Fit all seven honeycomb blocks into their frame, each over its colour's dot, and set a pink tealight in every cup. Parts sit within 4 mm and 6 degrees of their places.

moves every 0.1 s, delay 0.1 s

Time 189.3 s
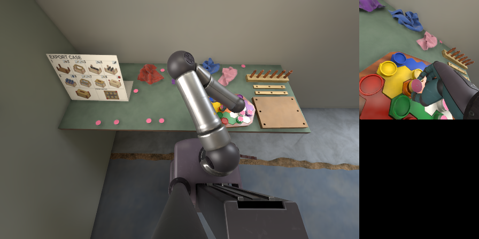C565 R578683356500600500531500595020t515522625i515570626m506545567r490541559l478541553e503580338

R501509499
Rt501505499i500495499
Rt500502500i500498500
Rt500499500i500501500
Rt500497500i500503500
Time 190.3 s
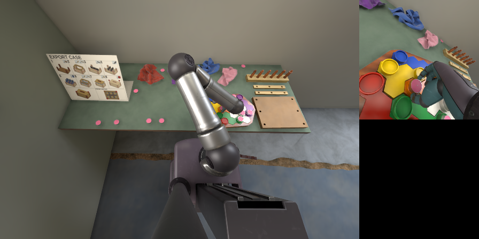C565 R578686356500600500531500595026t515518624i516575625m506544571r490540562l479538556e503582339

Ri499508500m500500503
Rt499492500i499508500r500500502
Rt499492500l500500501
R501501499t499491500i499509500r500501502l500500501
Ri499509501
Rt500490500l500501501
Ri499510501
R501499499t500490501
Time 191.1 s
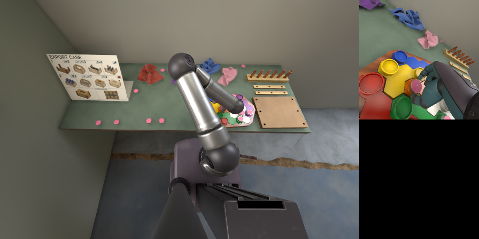C565 R578685356500600500531500595028t515517624i515576625m506544574r490540566l478539559e503582339

R501490498t500489501i499511501
R500477499500501500500
R495459497500507500500t500504500i500502500
R486448494500513501500t500508500i500494500
R471448489500517501500i500492500
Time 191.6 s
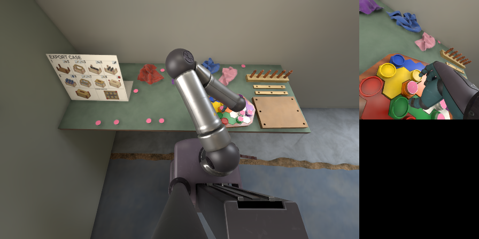C565 R576674356500600500537500593038t515511625i515584626m506544574r490540566l478539559e499569330

R457456485500519500500i500494500
R446469480500520500500t500502500
R441479478500521500500
R439488477500521500500
R440493478500519500500e545448429
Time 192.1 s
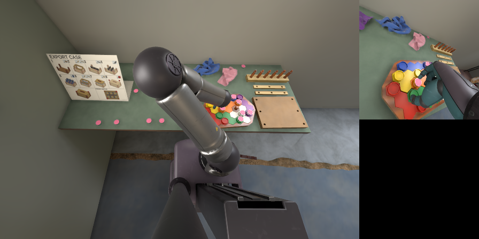C565 R554661349499600500563500578031t515515625i515578626m506544574r490540566l478539559e493544291

R448496481500516499500e543464454
R459498484500512499500e530480474
R475500490499508500500e515491488
Re507496496
hold
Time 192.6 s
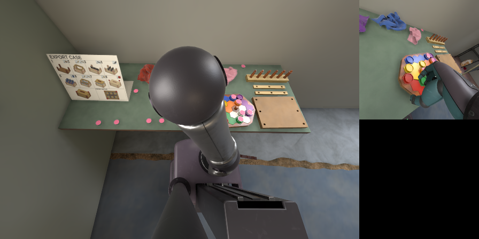C565 R537660343500600500575500566031t515516625i515578626m506544574r490540566l478539559e504534277

hold
hold
hold
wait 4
B501504500
B501514500
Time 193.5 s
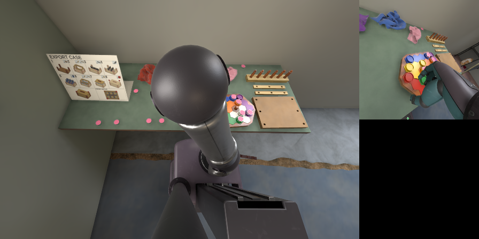C565 R537660343500600500575500566031t515516625i515578626m506544574r490540566l478539559e504534278

B502530500
R499500500 B502545500
B502555499
B502559499
B502558499
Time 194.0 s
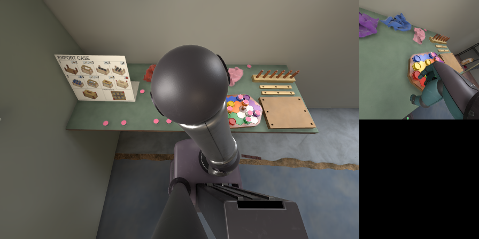C565 R537660343499600500575501566031t515516625i515578626m506544574r490540566l478539559e501534278

B501551499
B501541499
B501527499
hold
hold
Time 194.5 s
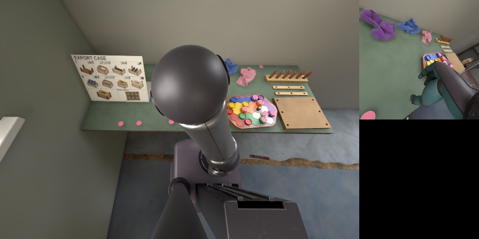C565 R539660343500600500575500566031t515516625i515578626m506544574r490540566l478539559e506534278

hold
hold
hold
hold
hold
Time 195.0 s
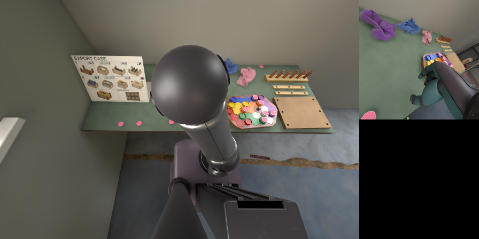C565 R538660343500600500575500566031t515516625i515578626m506544574r490540566l478539559e504534278

hold
R490500496500503500500
R478502493500506500500
R460507488500510500500
R450514485500513500500
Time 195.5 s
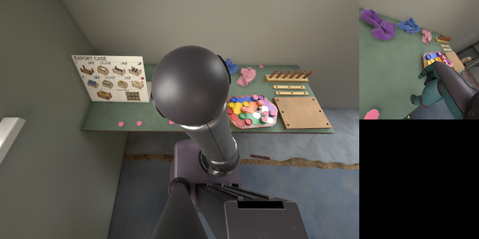C565 R533661342500600500578500563031t515516625i515578626m506544574r490540566l478539559e504534276

R446525483500516500500
R451537484500517500500e463524521
R462550487500517500500e461532537
R475557491499516500500e465537548
R487553495499512501500e471536545
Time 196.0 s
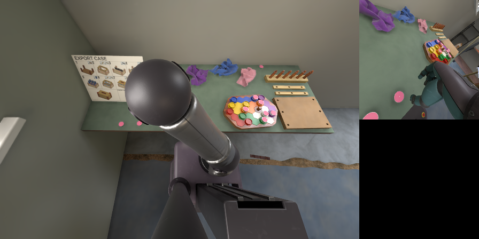C565 R513674336501600501590499543031t515516625i515578626m506544574r490540566l478539559e489545286

R495542497e480530536
R499525498500503501500e489518521
hold
hold
hold
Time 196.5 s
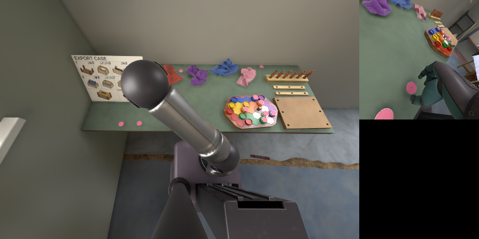C565 R511688335500600500594500535031t515516625i515578626m506544574r490540566l478539559e483553295

hold
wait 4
R501506499
R500512499
R500518500e489516510
R500519500500499500500e491516513
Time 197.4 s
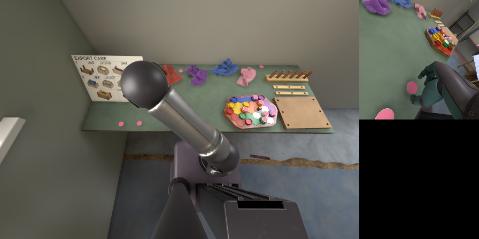C565 R510692335500600500594500535031t515516625i515578626m506544574r490540566l478539559e481556297

R501515500
R501510499
hold
hold
hold
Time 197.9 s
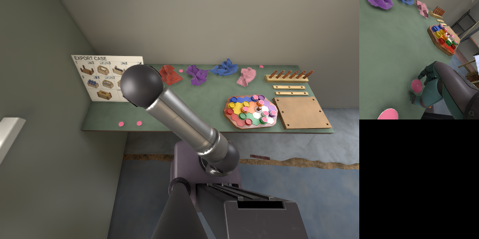C565 R510696335500600500593500536031t515516625i515578626m506544574r490540566l478539559e479560299

Rt500504500i500494500
hold
Rt500505500i500494500
Rt500505500i500493500
Rt500505500i500493500
Rt500505500i500493500
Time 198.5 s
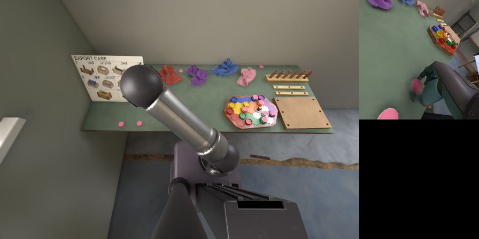C565 R510696335500600500593500536022t515521625i515571626m506544574r490540566l478539559e479560299

Rt501504499i501495499
Rt500506499i501493498m500500497r500500497l501500498
hold
Rt500509498i501491498m500500497r500500497l501500497
Rm500500497r500500497
